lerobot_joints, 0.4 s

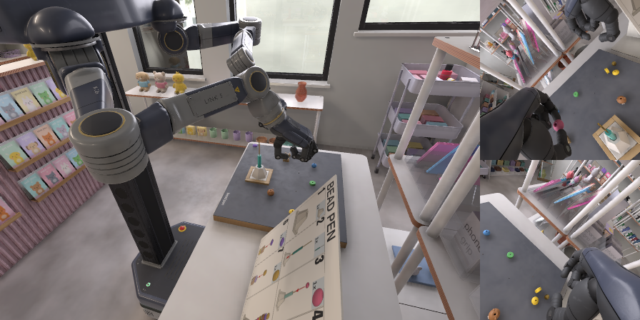R joints 35 79 -87 92 51 -68 51, 573 -104 199, 0 0 -100, 99 17 0, 15, tips 18 26 106, 17 69 108, 7 43 74, -10 40 66, -22 39 60. L joints 34 89 -100 110 49 -69 77, 483 68 190, 1 0 -100, -99 17 -1, 6, tips 18 -32 106, 18 -61 107, 6 -43 70, -10 -41 62, -21 -40 56. Torso joints 704. Base. Camera 602 -642 577, -26 78 -58, 96 29 -4
{"right_j1.pos": 35.4, "right_j2.pos": 79.5, "right_j3.pos": -87.3, "right_j4.pos": 91.8, "right_j5.pos": 51.5, "right_j6.pos": -68.0, "right_j7.pos": 50.9, "right_grip.pos": 16, "right_thumb_x.pos": 17.6, "right_thumb_y.pos": 25.8, "right_thumb_z.pos": 106.1, "right_index_x.pos": 17.2, "right_index_y.pos": 68.6, "right_index_z.pos": 107.6, "right_middle_x.pos": 6.6, "right_middle_y.pos": 43.5, "right_middle_z.pos": 74.5, "right_ring_x.pos": -9.5, "right_ring_y.pos": 40.3, "right_ring_z.pos": 66.3, "right_little_x.pos": -21.6, "right_little_y.pos": 39.0, "right_little_z.pos": 60.0, "left_j1.pos": 34.0, "left_j2.pos": 89.2, "left_j3.pos": -100.2, "left_j4.pos": 110.0, "left_j5.pos": 48.6, "left_j6.pos": -68.7, "left_j7.pos": 76.7, "left_grip.pos": 6, "left_thumb_x.pos": 17.5, "left_thumb_y.pos": -31.5, "left_thumb_z.pos": 106.0, "left_index_x.pos": 18.0, "left_index_y.pos": -60.7, "left_index_z.pos": 107.5, "left_middle_x.pos": 6.3, "left_middle_y.pos": -43.4, "left_middle_z.pos": 69.7, "left_ring_x.pos": -9.8, "left_ring_y.pos": -41.0, "left_ring_z.pos": 61.8, "left_little_x.pos": -21.3, "left_little_y.pos": -40.3, "left_little_z.pos": 55.9, "t1.pos": 703.9, "forward.pos": 0.0, "left.pos": 0.0, "turn_left.pos": 0.0}

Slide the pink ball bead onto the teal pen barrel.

{"right_j1.pos": 35.4, "right_j2.pos": 79.4, "right_j3.pos": -87.4, "right_j4.pos": 91.8, "right_j5.pos": 51.3, "right_j6.pos": -68.0, "right_j7.pos": 51.0, "right_grip.pos": 16, "right_thumb_x.pos": 17.5, "right_thumb_y.pos": 25.7, "right_thumb_z.pos": 106.1, "right_index_x.pos": 17.1, "right_index_y.pos": 68.7, "right_index_z.pos": 107.5, "right_middle_x.pos": 6.6, "right_middle_y.pos": 43.5, "right_middle_z.pos": 74.6, "right_ring_x.pos": -9.5, "right_ring_y.pos": 40.4, "right_ring_z.pos": 66.4, "right_little_x.pos": -21.4, "right_little_y.pos": 39.0, "right_little_z.pos": 60.0, "left_j1.pos": 24.9, "left_j2.pos": 89.3, "left_j3.pos": -98.8, "left_j4.pos": 111.9, "left_j5.pos": 48.3, "left_j6.pos": -76.4, "left_j7.pos": 84.8, "left_grip.pos": 4, "left_thumb_x.pos": 17.4, "left_thumb_y.pos": -32.3, "left_thumb_z.pos": 105.4, "left_index_x.pos": 18.2, "left_index_y.pos": -58.7, "left_index_z.pos": 106.7, "left_middle_x.pos": 6.2, "left_middle_y.pos": -43.4, "left_middle_z.pos": 69.6, "left_ring_x.pos": -9.8, "left_ring_y.pos": -41.2, "left_ring_z.pos": 61.8, "left_little_x.pos": -21.0, "left_little_y.pos": -40.3, "left_little_z.pos": 55.9, "t1.pos": 704.5, "forward.pos": 0.0, "left.pos": 0.0, "turn_left.pos": 0.0}
